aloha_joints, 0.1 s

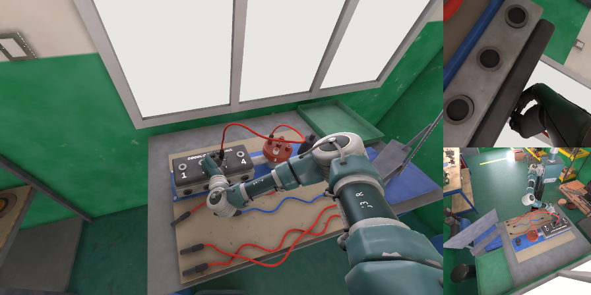R joints 76 21 -124 107 -21 -84 39, 570 0 144, 87 -46 -20, 47 88 1, 15, tips 13 29 124, 23 58 125, 6 61 126, -10 43 57, -22 42 51. Torso joints 780. Base. Camera 132 -2 681, 67 0 -74, -1 -100 0
[1.335, 0.361, -2.173, 1.863, -0.361, -1.467, 0.673, 0.16, 0.013, 0.029, 0.124, 0.023, 0.058, 0.125, 0.006, 0.061, 0.126, -0.010, 0.043, 0.057, -0.022, 0.042, 0.051, 0.780, 0.000, 0.000, 0.000]

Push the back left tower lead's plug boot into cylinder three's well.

[1.334, 0.362, -2.175, 1.861, -0.359, -1.464, 0.672, 0.23, 0.013, 0.027, 0.124, 0.023, 0.064, 0.126, 0.006, 0.065, 0.126, -0.010, 0.042, 0.057, -0.021, 0.042, 0.051, 0.780, 0.000, 0.000, 0.000]
